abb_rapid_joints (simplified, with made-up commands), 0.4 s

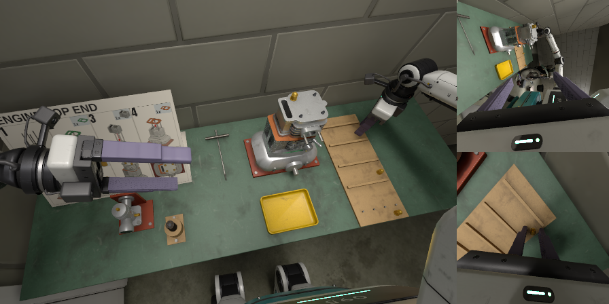R joints 92 44 -115 60 -77 71 -30, 569 -395 23, 0 0 -100, 69 -72 0, 32. L joints 106 87 -97 112 -21 70 -162, 360 200 334, 0 -94 -34, 1 -34 94, 110. Torso joints 329. Base. Camera 204 136 708, 44 -7 -90, -14 -99 1
T_ROB_R: MoveAbsJ [92.4,43.9,-114.7,60.1,-76.5,70.9,-30.0], v10, fine, tool0;
T_ROB_R: g_MoveTo 32.0;
T_ROB_L: MoveAbsJ [105.6,87.5,-96.6,112.1,-20.7,70.0,-162.3], v10, fine, tool0;
T_ROB_L: g_MoveTo 110.3;
Set_torso [328.8];
Set_base [0.0,0.0,0.0];

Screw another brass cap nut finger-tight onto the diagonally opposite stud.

T_ROB_R: MoveAbsJ [92.4,44.0,-114.7,60.1,-76.5,70.9,-30.1], v10, fine, tool0;
T_ROB_R: g_MoveTo 0.0;
Set_base [-0.1,0.0,0.0];
